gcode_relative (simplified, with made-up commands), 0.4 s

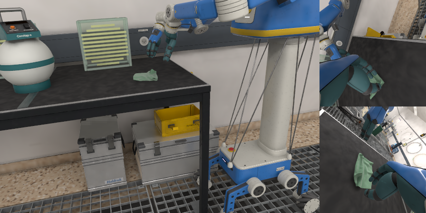R 527 -268 929, 19 -14 -97, 63 77 1, 26, tips 15 27 124, 21 67 125, 4 67 125. L 505 -53 943, 37 11 -92, 28 93 22, 25, tips 15 -26 124, 21 -67 125, 4 -67 125. Base. Camera 818 1095 1172, -21 -90 -37, -97 25 -6

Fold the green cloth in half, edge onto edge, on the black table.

T1 G91 G1 X6.7 Y-1.4 Z1.7 A3.2 B3.2 C-8.6 S27.2
T1 M100 (thumb) -0.2 -1.0 0.0
T1 M100 (index) 0.0 0.9 -0.2
T2 G91 G1 X5.1 Y0.3 Z1.8 A-3.6 B5.1 C15.0 S27.5
T2 M100 (thumb) 0.3 1.2 0.0
T2 M100 (index) 0.0 -0.9 0.0
T2 M100 (middle) 0.0 -1.3 0.0
